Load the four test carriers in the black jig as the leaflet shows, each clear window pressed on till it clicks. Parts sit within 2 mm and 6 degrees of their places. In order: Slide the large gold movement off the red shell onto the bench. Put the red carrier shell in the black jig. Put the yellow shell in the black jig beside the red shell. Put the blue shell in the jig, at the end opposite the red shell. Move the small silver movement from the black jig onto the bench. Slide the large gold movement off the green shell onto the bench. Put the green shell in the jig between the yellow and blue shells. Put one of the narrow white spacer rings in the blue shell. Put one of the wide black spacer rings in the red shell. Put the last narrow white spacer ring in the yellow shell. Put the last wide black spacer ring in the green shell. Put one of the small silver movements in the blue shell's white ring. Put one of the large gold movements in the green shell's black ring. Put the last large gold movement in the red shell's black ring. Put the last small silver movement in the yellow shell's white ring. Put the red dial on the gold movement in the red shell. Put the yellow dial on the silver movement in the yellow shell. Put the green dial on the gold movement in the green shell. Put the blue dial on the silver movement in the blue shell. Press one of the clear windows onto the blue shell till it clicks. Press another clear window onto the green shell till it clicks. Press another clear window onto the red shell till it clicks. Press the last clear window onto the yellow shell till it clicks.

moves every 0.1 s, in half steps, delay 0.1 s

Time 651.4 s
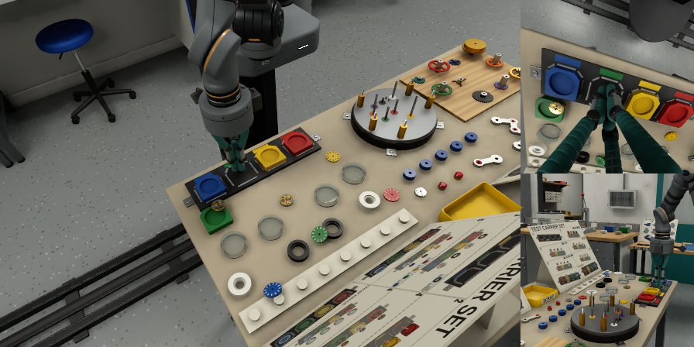C550 R477646380500600501498499600002e486533421

R527476474
R548480453
R560492441
R561504439
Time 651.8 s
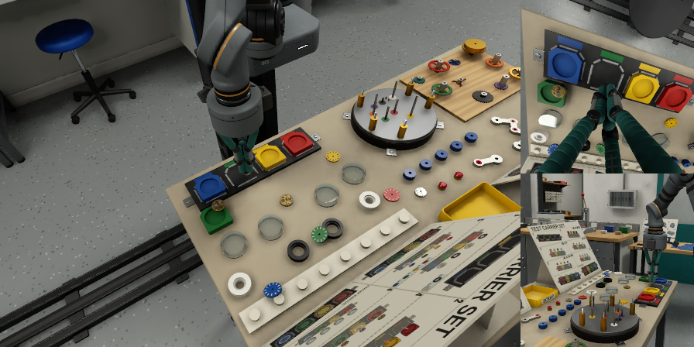C550 R484642373500600501498499600002e489533420

R544518453
R530524468
R515518484
hold
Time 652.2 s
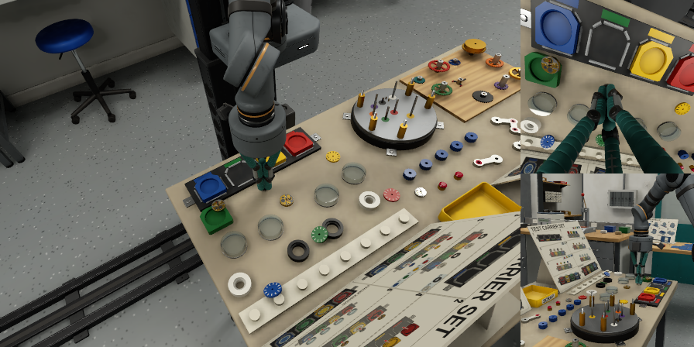C550 R493645364500600501498499600002e494538412

hold
hold
R498504500
R498510500
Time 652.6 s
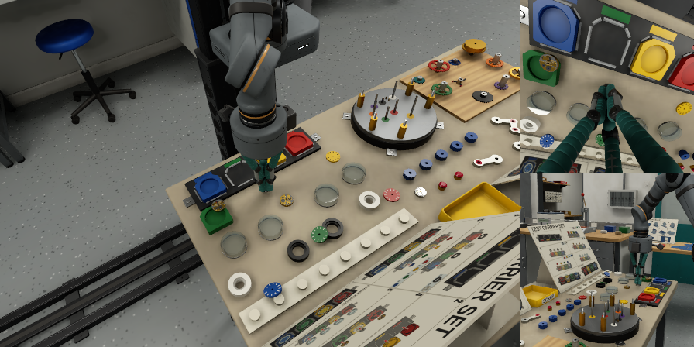C550 R493646363500600500498500600002e494538411

R500512500
R500512500
R500508500
hold
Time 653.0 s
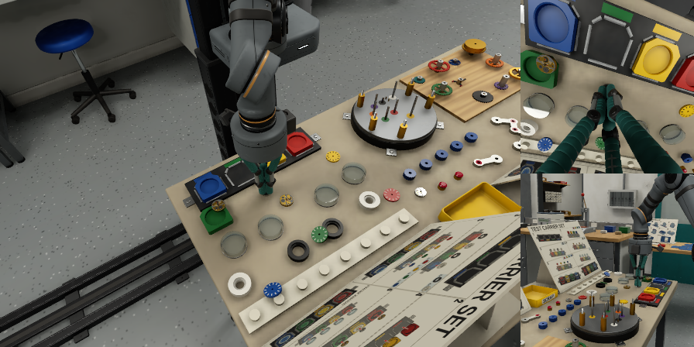C550 R493648363500600501498499600002e494539410

hold
R500500500500500500510
R500500500500500500506
hold
hold
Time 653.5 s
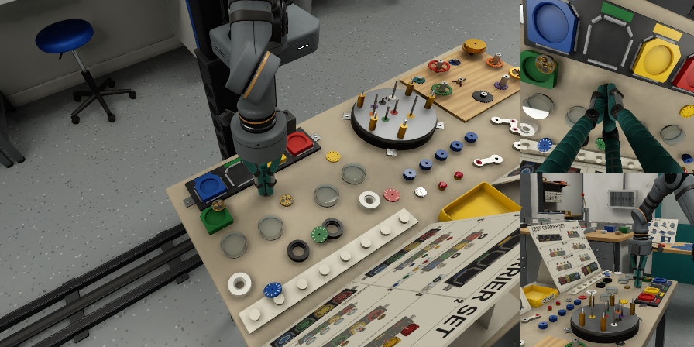C550 R493648363500600500498500600009e494539410

R500500500
R498488500
R492474497500502500511
R464462486500512500500
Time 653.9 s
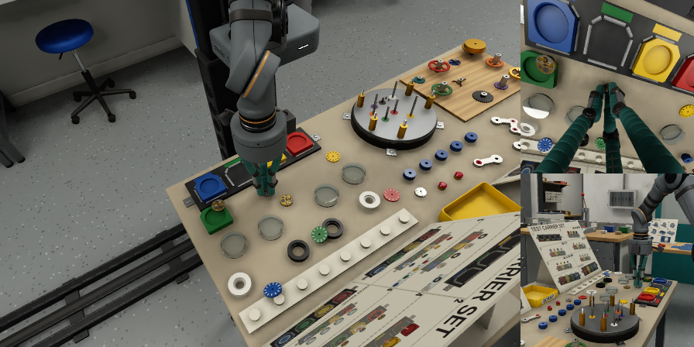C550 R492647363500600500498500600012e494539410

R433460475500522500523
R408472467500530500500
R405488464500534500515
R420502468500534500500
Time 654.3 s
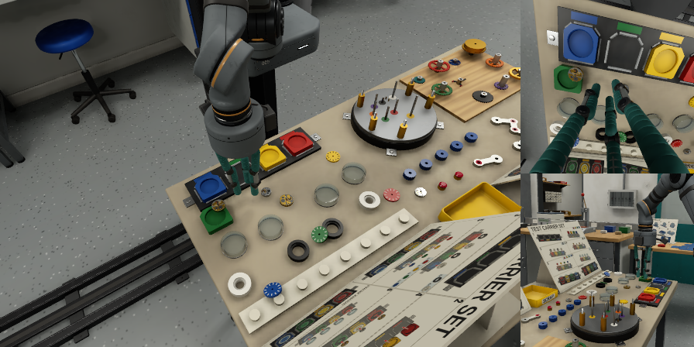C550 R480640359500600500512500599031e487539410

R443510478498528500500
R469508489498516500500
hold
hold
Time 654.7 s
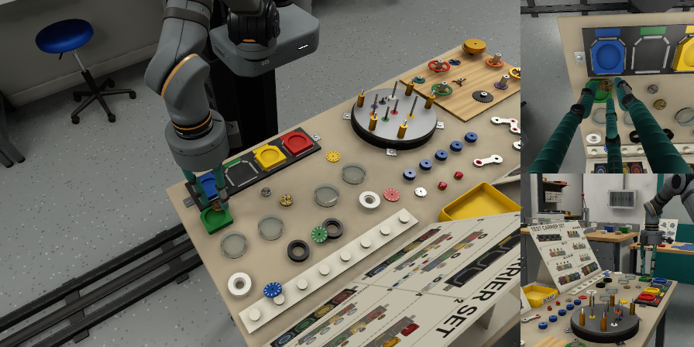C550 R467641354501600500532500595038e478542406

hold
hold
R500512498500504502500
R502524498502508502500
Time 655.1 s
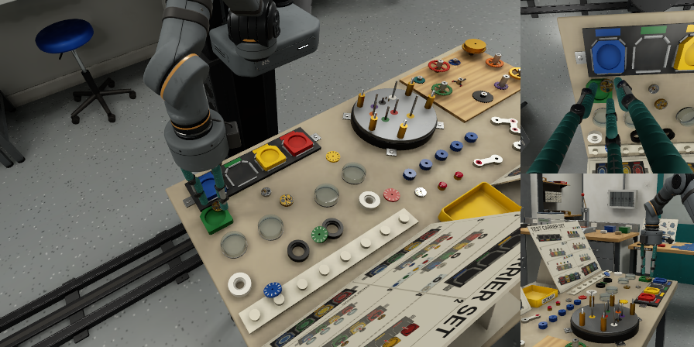C550 R467641354500600500532500595038e478542406

R502526498
R500518500
R500508502
R500502500498500500487
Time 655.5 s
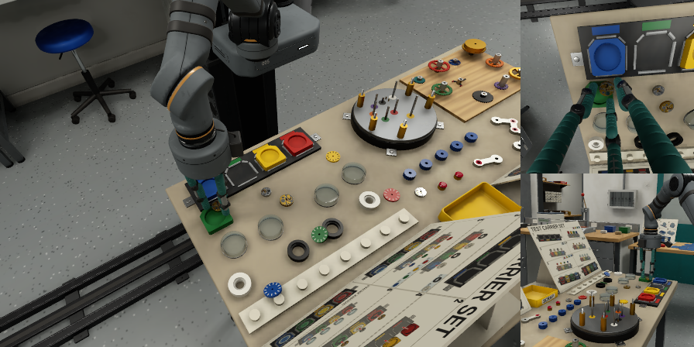C550 R467645353499600501535499594038e479544404

R500500498500496500500
R500500500500492500500
hold
hold
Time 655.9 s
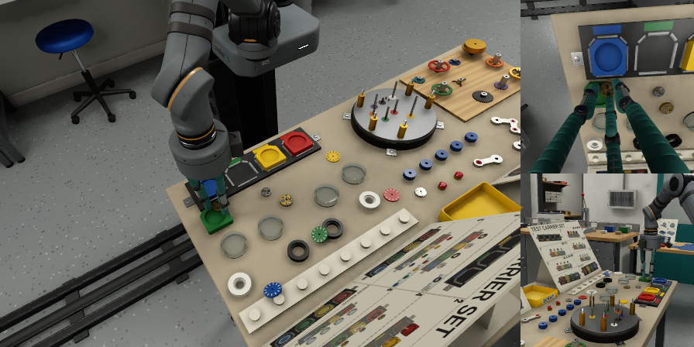C550 R467646353499600500533500594029e479544404

hold
hold
hold
R502488498
R510478500
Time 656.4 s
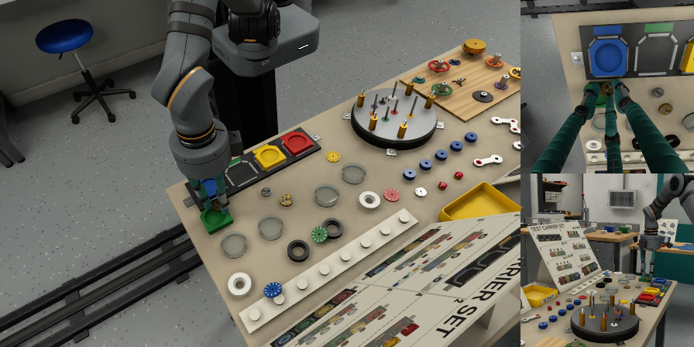C550 R467646354500600500532500595029e479544404

R542480505
R571492510
R569514509
R545530508
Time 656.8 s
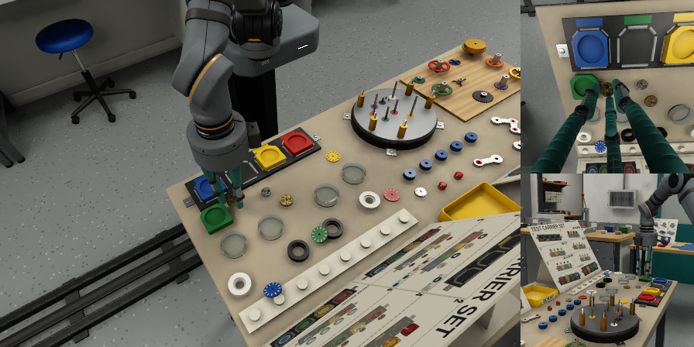C550 R478643355499600500532500595029e484542406

R520524503
hold
hold
hold
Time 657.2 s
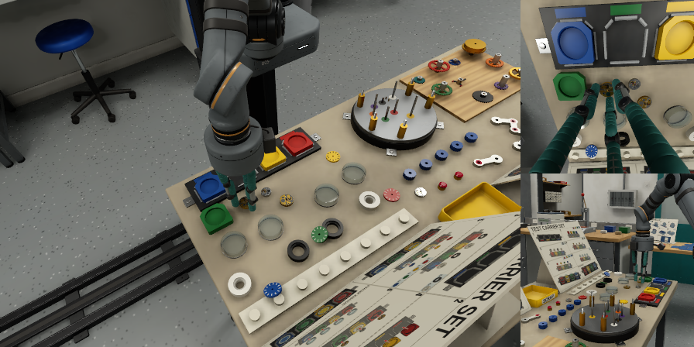C550 R482646355499600500532500595029e488542405

R500504500
R500510500
R502512500
R500512500
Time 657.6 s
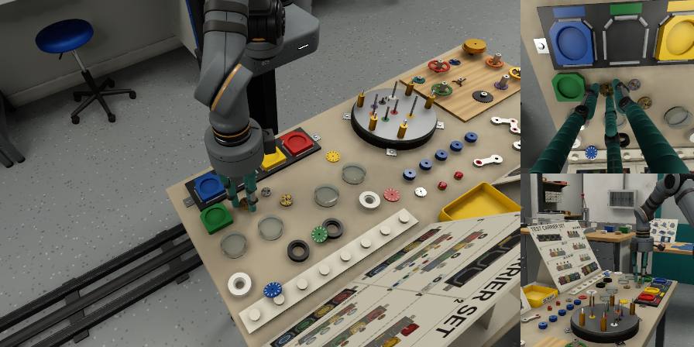C550 R482648355500600500532500595029e488543405

R500508502
hold
hold
hold
R500502498500500500510
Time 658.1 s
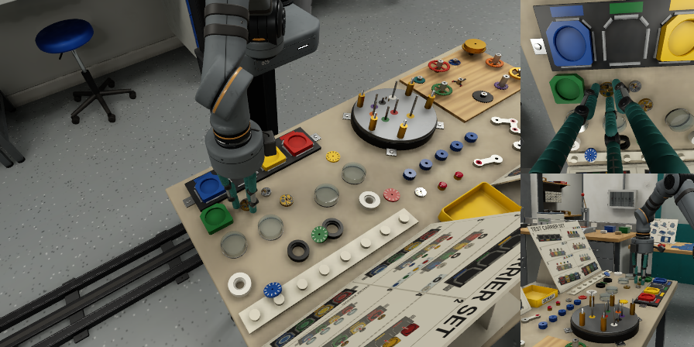C550 R482649356500600500532500595029e488543404

R500502500500500500508
R500500500
hold
R498488498
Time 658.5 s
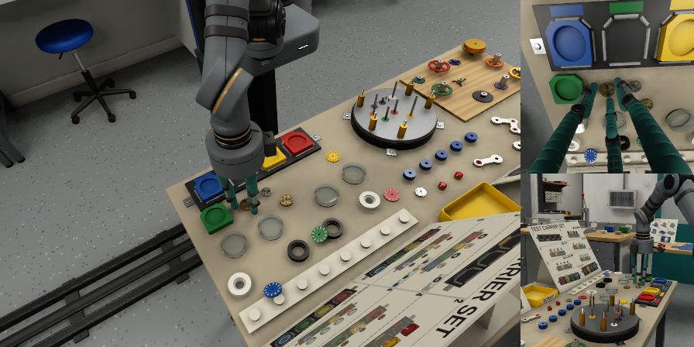C550 R482649356500600500532500595037e488543404

R496470497
R475460490500506500523
R439462476500516500500
R420480467500522498534
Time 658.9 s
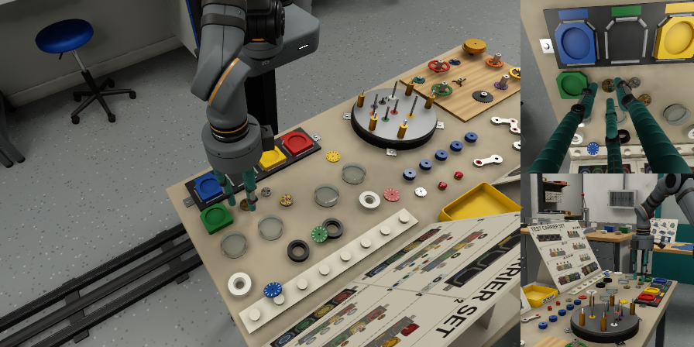C550 R480644355499600500534500594038e486542406

R428500470500526498500
R453510480500520500500
R481506491
hold
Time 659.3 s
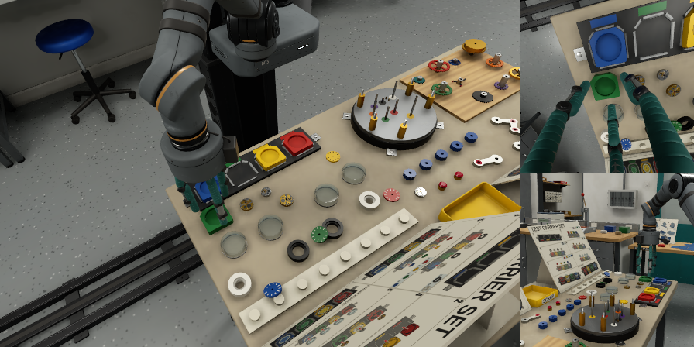C550 R465642349500600501549499587070e477546401

hold
hold
R500516500500504500500
R500530500500508502500
